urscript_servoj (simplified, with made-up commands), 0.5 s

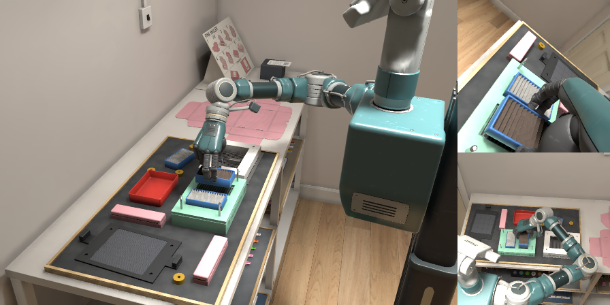R joints 70 51 -70 102 107 -73 -52, 475 -94 112, -1 0 -100, -14 99 0, 49, tips 15 15 124, 24 79 125, 7 79 125, -10 41 57, -22 41 52. Torso joints 651. Base. Camera 20 855 743, 35 -81 -48, -91 -41 2
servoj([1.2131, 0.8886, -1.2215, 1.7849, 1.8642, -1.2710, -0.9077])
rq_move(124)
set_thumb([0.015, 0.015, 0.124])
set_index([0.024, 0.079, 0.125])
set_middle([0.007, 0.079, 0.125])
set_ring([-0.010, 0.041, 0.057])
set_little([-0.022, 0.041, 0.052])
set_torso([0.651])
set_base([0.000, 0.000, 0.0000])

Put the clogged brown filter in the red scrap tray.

servoj([1.2965, 0.8824, -1.2459, 1.7777, 1.7511, -1.1576, -0.5562])
rq_move(163)
set_thumb([0.016, 0.028, 0.122])
set_index([0.024, 0.073, 0.125])
set_middle([0.006, 0.073, 0.124])
set_ring([-0.010, 0.043, 0.056])
set_little([-0.022, 0.042, 0.051])
set_torso([0.649])
set_base([0.000, 0.000, -0.0002])
